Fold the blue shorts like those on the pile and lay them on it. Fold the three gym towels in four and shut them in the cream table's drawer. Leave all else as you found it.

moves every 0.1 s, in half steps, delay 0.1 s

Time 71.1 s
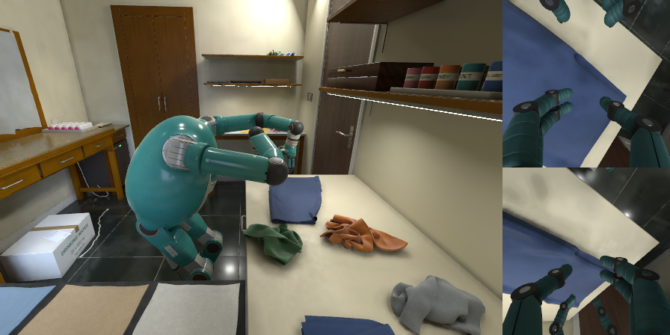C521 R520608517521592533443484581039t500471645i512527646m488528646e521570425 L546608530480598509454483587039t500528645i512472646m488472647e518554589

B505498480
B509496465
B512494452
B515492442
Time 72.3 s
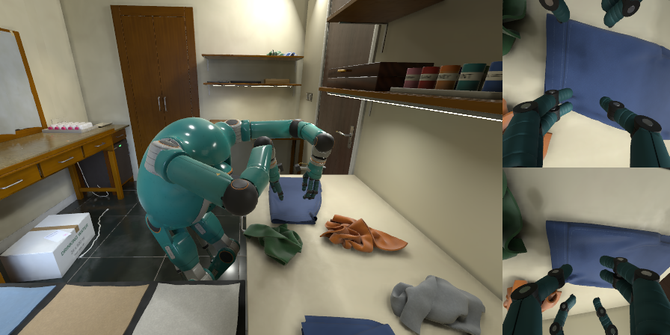C521 R532608463533592521483484597039t500471645i512528646m488528646e492570378 L561608465485598516495483598039t500528645i512472646m488472647e562554526

B506497475
B502499489
hold
hold
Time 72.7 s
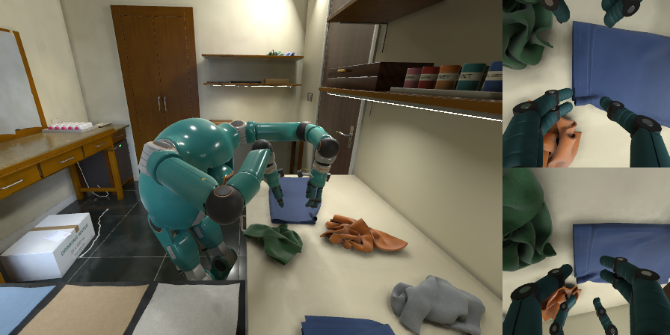C521 R531608450535592518493484598039t500471645i512528646m488528646e484570371 L560608448487598518506483598039t500528645i512472646m488472647e566554513

hold
hold
R502522499504498500500 L501522497
R502544499509496500500 L501546497
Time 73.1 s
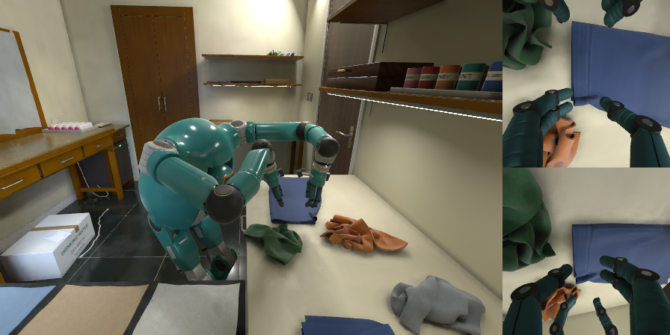C521 R531608450535592517493484598039t500471645i512528646m488528646e485570371 L560608449487598518505483598039t500528645i512472646m488472647e566554514

R501554497510496502500 L501556497
R502554499510496502500 L501554497
R502552499510496502500 L501552497
R502550499510496502500 L499550498
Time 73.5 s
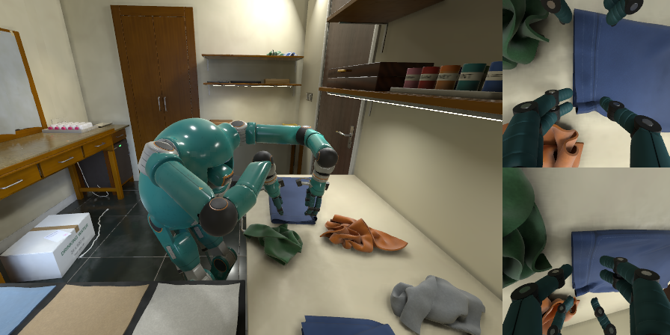C521 R532619450534591525490477597040t500471645i512528646m488528646e480579369 L560619448487598518505483598039t500528645i512472646m488472647e566560513

R502536499 L499536498500500500500
R500522500502500499500 L500522500
R500516500 L503516501
R500516500 L501516502
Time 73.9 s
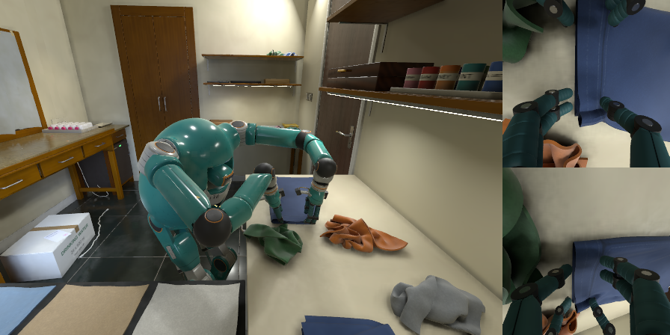C521 R532627450532590529489473596040t500471645i512528646m488528646e477585368 L560627448487597518505483598039t500528645i512472646m488472647e566564512

R500516500 L500516500
R500514500e499500498 L500514500
hold
L499510503m500497501
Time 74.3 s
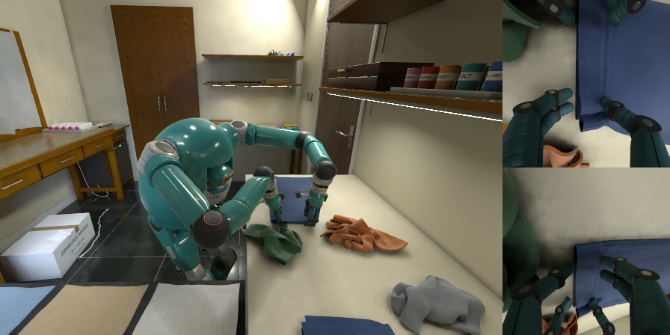C521 R532629450533590529489473596039t500472645i512528646m488528646e476586368 L560629447487598517505483598038t500528645i512472646m488474646e566566512

hold
Rt500498501 Lm500495502
Rt500502501i500497500m500496500 Lt500496500i500504500m500500502
Rt500503501i500496500 Lm500502501
Ri500496500m500496500 L500508504t500496500i500504500
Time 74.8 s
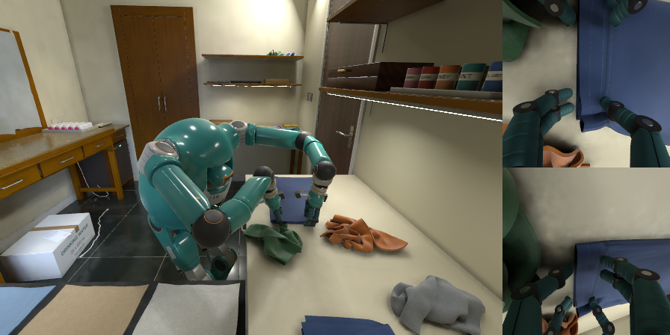C521 R532629450533590529489474596038t500472645i512528646m488528646e477585368 L560630447488598517505484599038t500528645i512472646m488475645e566566512

Rt500504500i500496500m500496500 Lt500496500i500504500m500503501
Rt500504500i500496500m500496500 Lt500496500i500504500
Ri500496500m500496500 Lt500496500i500504500
Rt500503500i500496500m500496500 Lt500496500i500504500m500502501
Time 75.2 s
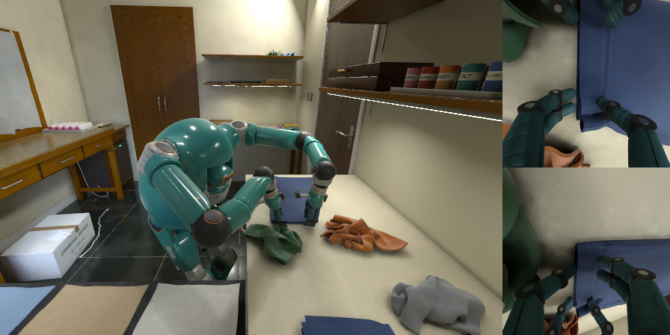C521 R532630450533590528489474596029t500477645i512524646m488523646e477585368 L560630447488598517505484599029t500523645i512477646m488477645e566566512

Rt500503501i500496500m500496500 L502506504t500496500i500504500m500502501
Rt500503501i500495500m500496500 Lt500495500i500504500
Rt500503501i500495500m500496500 Lt500495500i500504500m500502501
Rt500504500i500495500m500496500 Lt500495500i500504500m500502501
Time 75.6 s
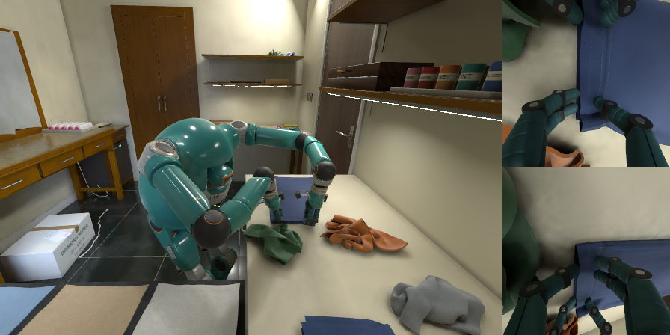C521 R532630450533590529489473596021t500481645i512520647m488518646e476586368 L560630447487598517505484598021t500519645i512482646m488480645e566566512

Rt500504500i500495500m500496500 Lt500495500i500504500m500502501
Rt500504500i500494499m500496500 Lt500495500i500505500m500502501
Rt500504500i500494499m500496500 Lt500495500i500505500m500503501
Rt500504500i500494499m500496500 Lt500494500i500505500
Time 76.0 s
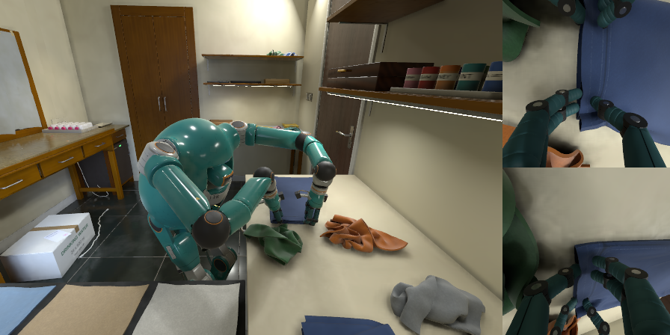C521 R532630450533590529489473596012t500486645i512516647m488513646e476586368 L561630447487598517505483598012t500514646i512486647m488483646e566566512

Rt500505500i500494499m500496500 Lt500494500i500505500m500503501
Rt500505500i500494499m500496500 Lt500494500i500505500m500504501
Rt500505500i500499499m500496500 Lt500493499i500506499
Rt500506499m500495500 Lt500492499i500507499m500505500
